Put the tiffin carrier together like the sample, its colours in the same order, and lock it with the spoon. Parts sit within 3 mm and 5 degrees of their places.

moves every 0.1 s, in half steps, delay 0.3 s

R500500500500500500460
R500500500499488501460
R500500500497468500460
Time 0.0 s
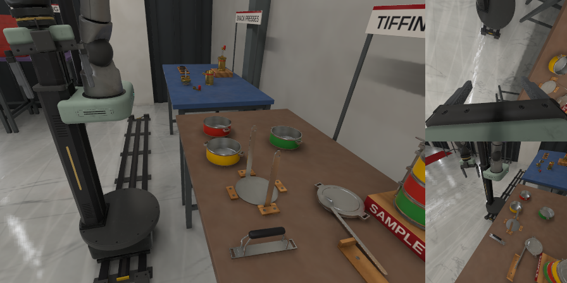C529 R417540376511599498583492556110e415441458

R500500500494448500460
R500500500493430501465
R500500500491420503500
R500500500490418501500
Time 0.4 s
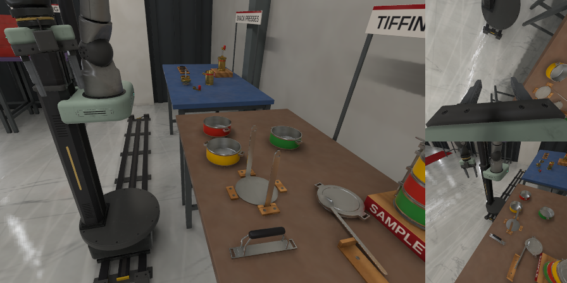C529 R417540376511599498572494569051e414441458

R500500500490418501500
R500500500491418503500
R500498500491420503500
R500498500490420501500
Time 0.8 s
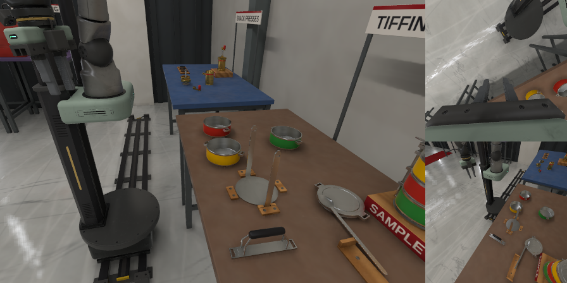C529 R417540376511599498520500598030e411440458

R500500500493424501500
R500502500494434503500
R507502501494454500500
R515502507496476499500
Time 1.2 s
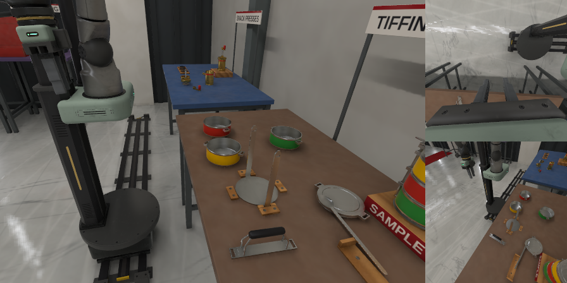C529 R417540376511599498453507588030e407439458

R534502514499482499500
R554506520497478497500
R568508526494472497500
R579510532494466497500
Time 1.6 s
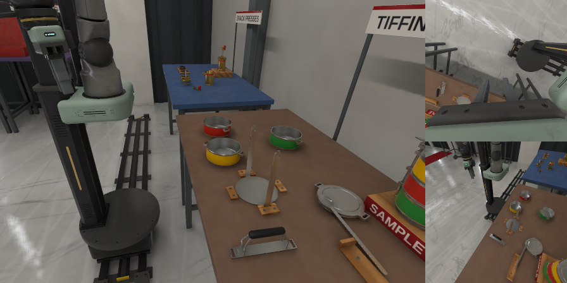C529 R420540377511599497433510574030e407439458

R586512533494464497500
R587514535493464496500
R587514538493464496500
R587514535493464496500
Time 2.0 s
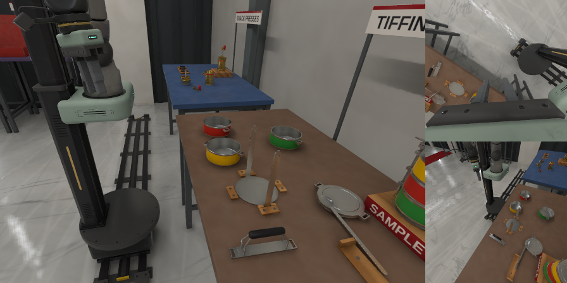C529 R438542384514599496416514553030e408439461

R589516533492464497500
R587516535492464497500
R587516535492464497500
R586518533490464496500
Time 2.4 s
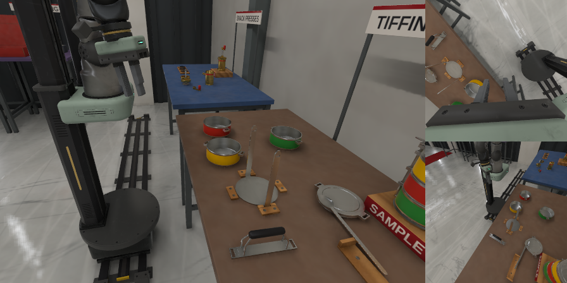C529 R456545391518598496406518530030e410439462

R587520535490464496500
R587520535492464497500
R587522535492464497500
R587524535490464496500
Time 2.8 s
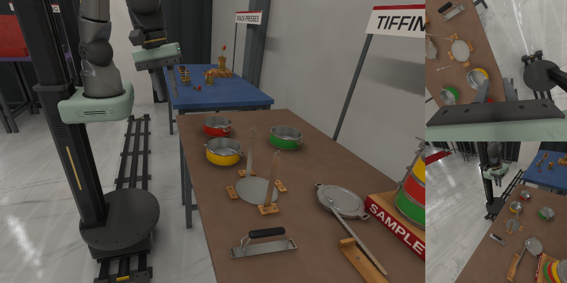C529 R478550400522597494402522497030e419441462

R587522535489466497500
R587524535489466497500
R587526535489464497500
R586526533489464497500
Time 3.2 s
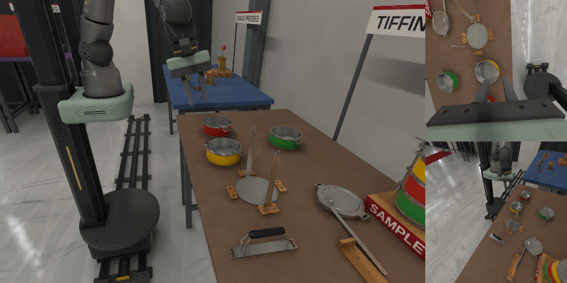C529 R495554406525597493407522472030e427444462

R587528535489464497500
R587528535487466498500
R586528533486466497500
R587530535487464496500
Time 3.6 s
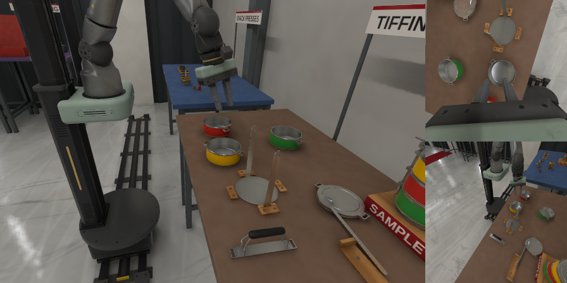C529 R515560414528596492418520446030e437449461

R587532535487464498500
R587532535487466498500
R587532535486466497500
R586534533486466497500
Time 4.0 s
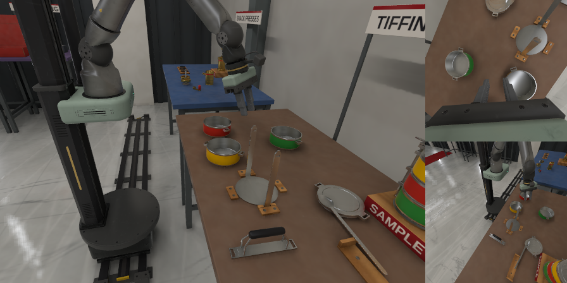C529 R534567422532594491437514424030e449457461

R579532532486470497500
R569528528487474498500
R552520522490478498500
R534516514494486500500
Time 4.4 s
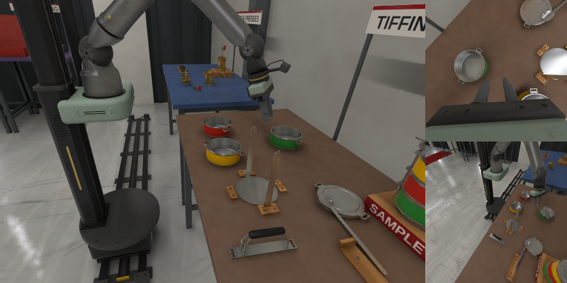C529 R554575429535593490459506409030e461468462

R518506507499494499500
R507502501499498499500
hold
hold
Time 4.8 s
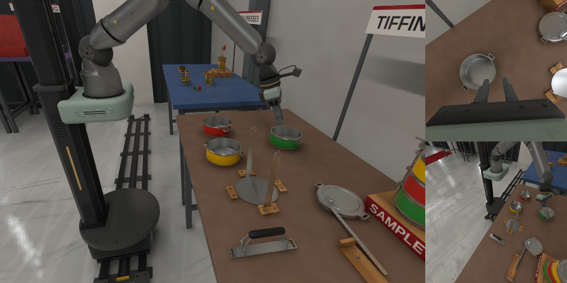C529 R564579433537592489472500404030e469477464

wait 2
R499500504 B500499500
R497500508 B500496500
R497500511 B500494500
R496500513 B500492500
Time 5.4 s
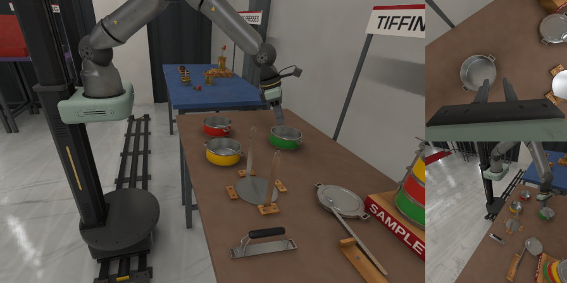C529 R564579433537592489472500404030e469477464

R496500518 B500490500
R494500523 B500488500
R494500525 B500487500
R494500528 B500487500
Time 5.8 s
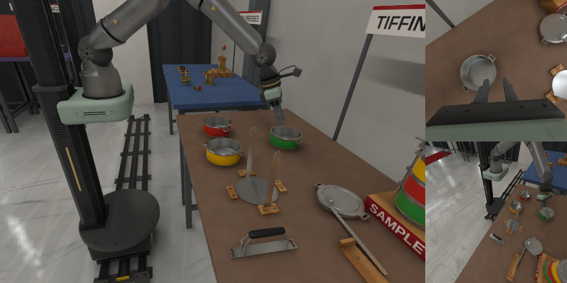C529 R564579433538592489472500404030e469476463

R494500528 B500486500
R493500530 B500485500
R491500528 B500485500
R491500528 B500485500
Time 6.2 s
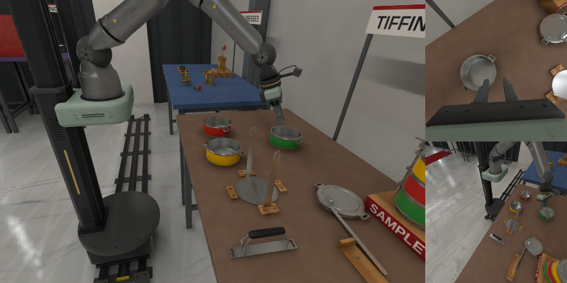C529 R564579433538592489472500404030e470475461

R494500525 B500486500
R494500523 B500487500
R496500524 B500488500
R496500521 B500490500
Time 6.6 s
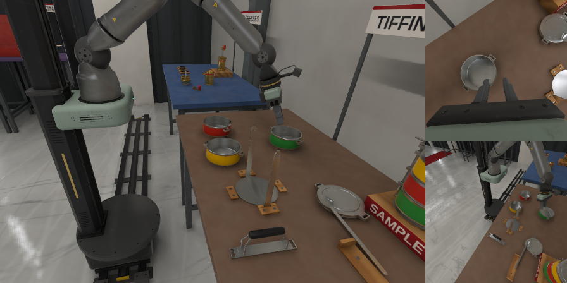C529 R564579433538592489472500404030e470473459

R496502516 B500492500
R496500510 B500494500
R497500506
hold
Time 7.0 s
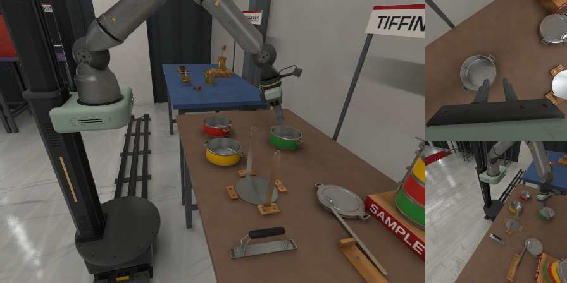C529 R564579433538592489472500404030e471472457

R501500504
R501500504 B500500499
R501500507500498500500 B500499497
R501500510 B500500496
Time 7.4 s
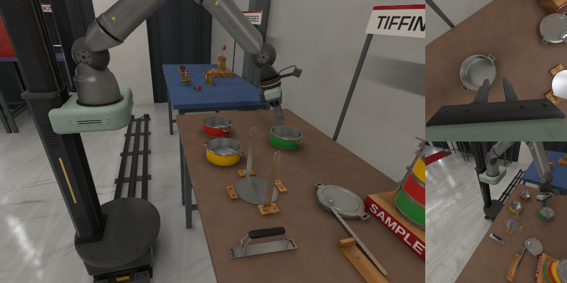C529 R564579433537592489472500404030e471471456

R501500513500498500500 B500500495
R501500518500498500500 B500500494
R501500518500496500500 B500500492
R503500520500496500500 B500500491
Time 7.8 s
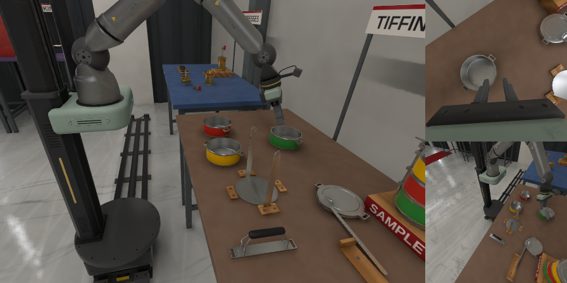C529 R564579433538592489472500404030e471471456

R503500525500496500500 B500500490
R502500527500496500500 B500500490
R502500530500496500500 B500500489
R503500532500494500500 B500500487
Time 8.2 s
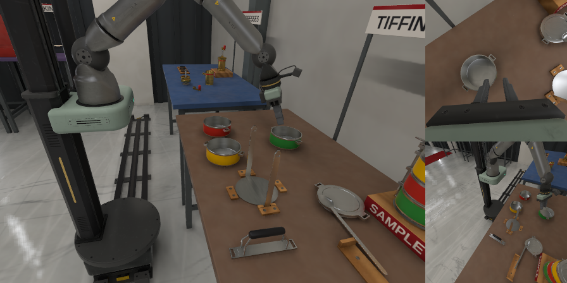C529 R564579433538592489473500404030e471471456

R503500535500494500500 B500500486
R504500538500494500500 B500500485
R506500539500494500500 B500500484
R505500541500492500500 B500500483
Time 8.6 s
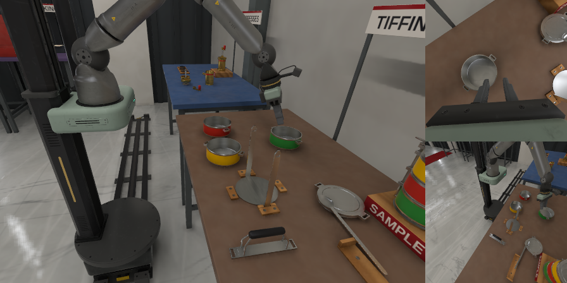C529 R564579434538592489473500404030e471471456

R504500545500492500500 B500500482
R504500547500494500500 B500500482
R505500549500492500500 B500500481
R505500549500492500500 B500500480
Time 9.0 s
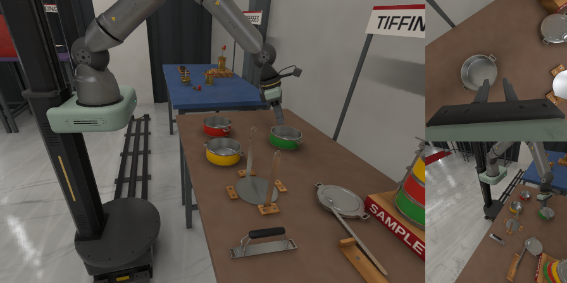C529 R564579434538592489473500404030e471471455

R505500551500492500500 B500500480
R504500552500492500500 B500500479
R504500554500490500500 B500500478
R504500555500490500500 B500500478
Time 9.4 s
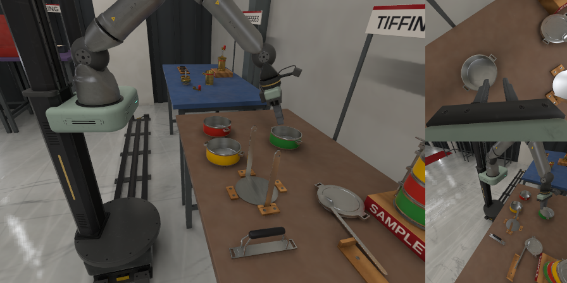C529 R564579434538592489473500404030e471471455

R506500558502492501500 B500500478
R507500558502492501500 B500500477
R505500559500490500500 B500500476
R505500560500490500500 B500500476
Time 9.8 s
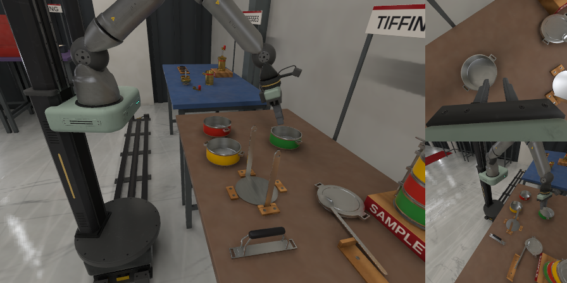C529 R564579434538592489473499404030e471471455

R504500559500490500500 B500500476
R505500559500490500500 B500500476
R506500561500490500500 B500500476
R506500562500490500500 B500500476
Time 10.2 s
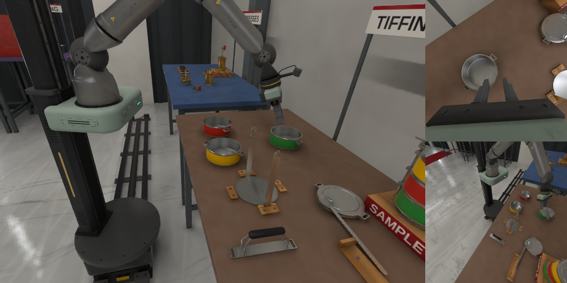C529 R564579434537592489473500404030e471471454

R506500560500490500500 B500500476
R505500559500490500500 B500500476
R504500560500490500500 B500500476
R505500560500490500500 B500500476
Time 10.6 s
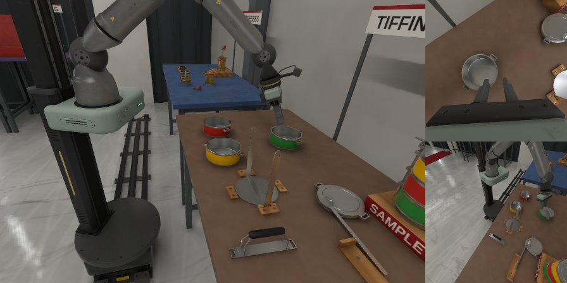C529 R564579435537592489473500404030e471471453

R506500560501490498500 B500500476
R505500559500492500500 B500500477
R505500558500492500500 B500500477
R504500557500490500500 B500500477
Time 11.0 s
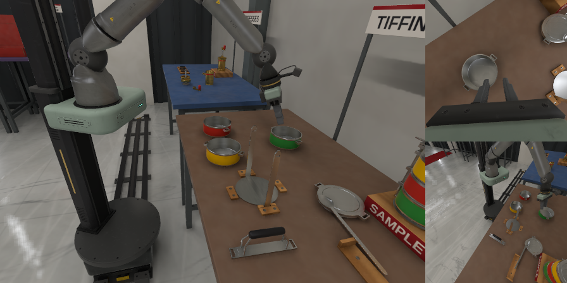C529 R564579434537592489473500404030e471471452

R503500555500490500500 B500500478
R504500555500492500500 B500500479
R506500553500492500500 B500500479
R505500550500492500500 B500500479
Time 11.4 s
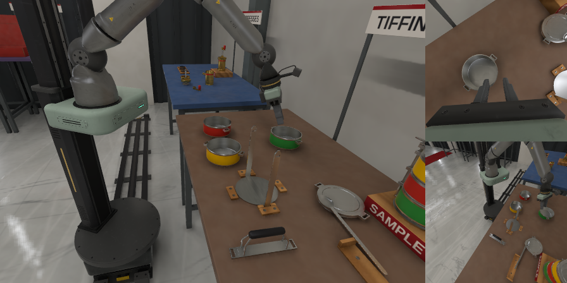C529 R564579434538592489473500404030e470471452

R504500550500492500500 B500500480
R503500547500492500500 B500500481
R504500545500492500500 B500500482
R505500543500492500500 B500500482
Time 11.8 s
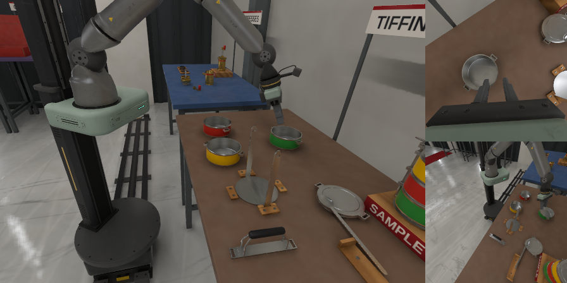C529 R564579435538592489473500404030e470471452

R504500541500494500500 B500500483
R503500539500494500500 B500500484
R504500537500494500500 B500500485
R504500535500494500500 B500500486
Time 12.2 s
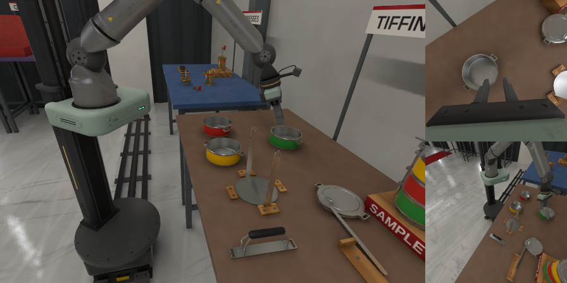C529 R564579435538592489473500404030e470471451

R503500532500496500500 B500500488
R502500530500496500500 B500500489
R502500526500496500500 B500500489
R503500522502496500500 B500500490
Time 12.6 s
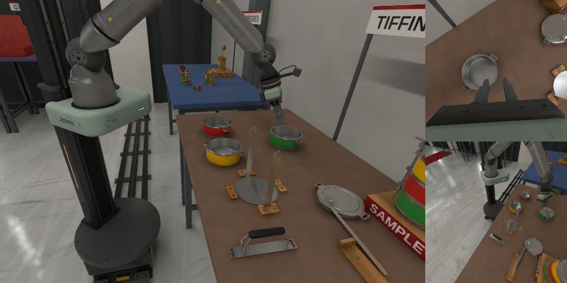C529 R565579434538592489473500404030e470471451

R503500522500496500500 B500500491
R501500520500496500500 B500500492
R501500516 B500500494
R502500510500498500500 B500500495
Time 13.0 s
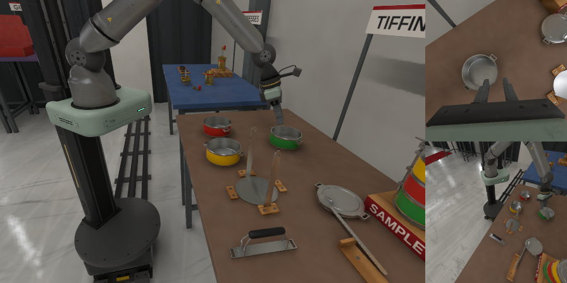C529 R564579434538592489473500404030e470471450

R502500510 B500500496
R500500508 B500500497
hold
hold
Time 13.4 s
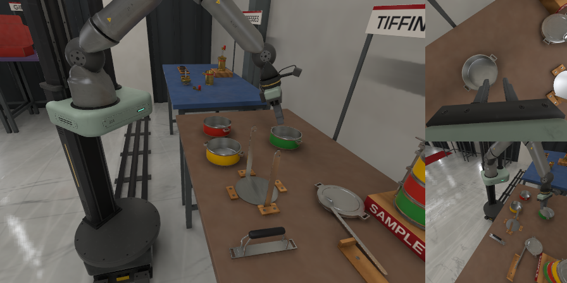C529 R564579434538592489473500404030e470471450

hold
E504500
E521500
E551500
E584500
E613499
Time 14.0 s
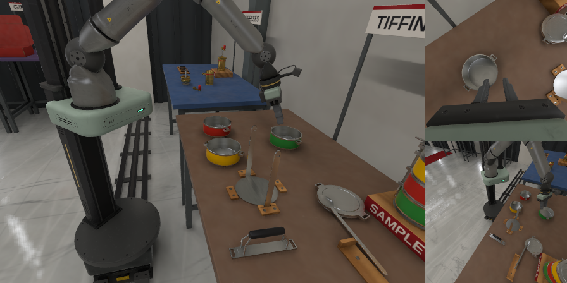C529 R564579435538592489473500404030e470471450

E632499
E637499
E629500
E607500
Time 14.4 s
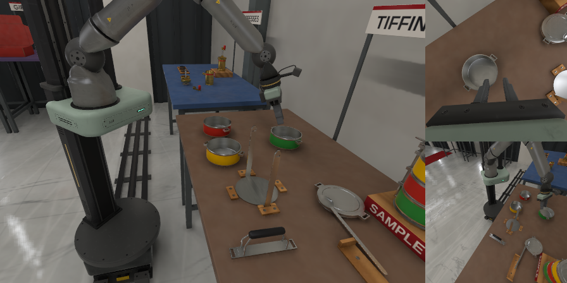C529 R564579435538592489473500404030e470471450

E575500
hold
hold
hold
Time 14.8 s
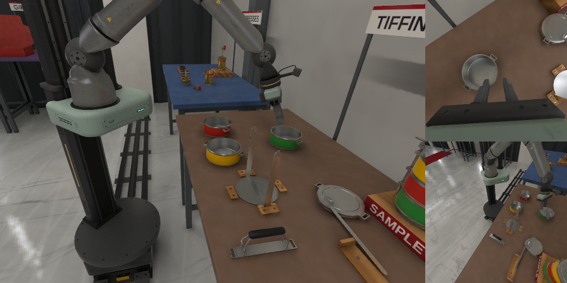C529 R564579435538592489473500404030e470471450

hold
hold
hold
hold
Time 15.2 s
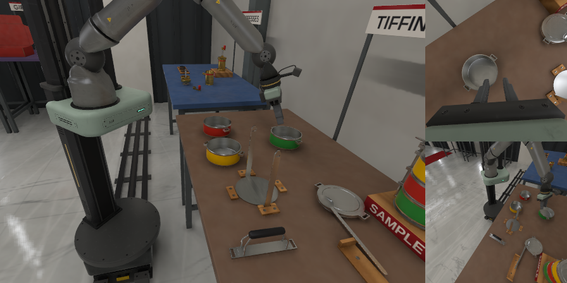C529 R564579435538592489473500404030e470471450

R503508498
R507518496
R513532495
R517544493
R522554490
R523558491500502500500
